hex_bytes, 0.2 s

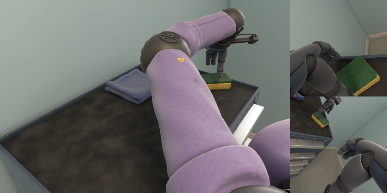R 441 246 426, 0 100 0, -11 0 99, 83, tips 17 -11 104, 26 92 107, 7 92 107. L 229 336 714, -1 100 0, 6 1 -100, 80, tips 17 7 105, 26 -88 107, 7 -88 107. Camera 407, -1 53 85, 100 2 0

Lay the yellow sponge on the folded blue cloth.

80080080080080080000080080080080080080080080080083A80991A80080080009B800800800800800800800800800
